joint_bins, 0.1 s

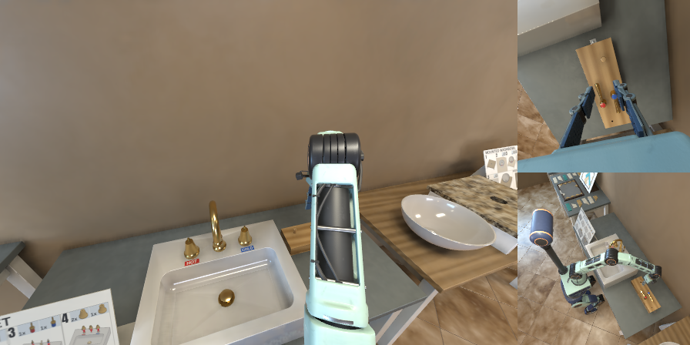R joints 24 46 -11 71 12 66 -124, 557 -293 197, 0 5 -100, 100 -4 0, 44. Torso joints 321. Base. Camera 7 109 762, 83 -24 -51, -28 -96 0

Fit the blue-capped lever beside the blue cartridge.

134 141 127 112 131 132 134 82 128 128 128 128
